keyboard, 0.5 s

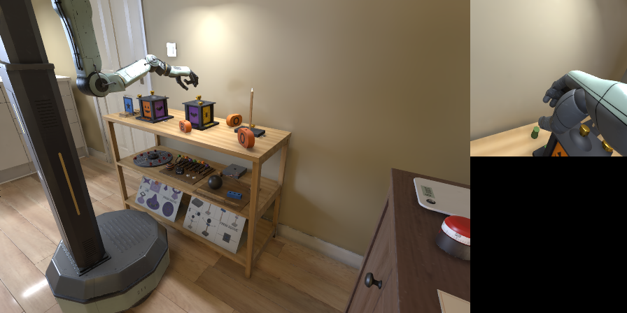R -270 189 1443, 32 82 47, 87 -45 19, 34, tips 20 29 149, 31 82 150, 8 83 150, -13 48 79. Base. Camera 1185, 1 42 91, 100 -3 0

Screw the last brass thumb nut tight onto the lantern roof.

> d116 f7 s23 k2 e5 l3
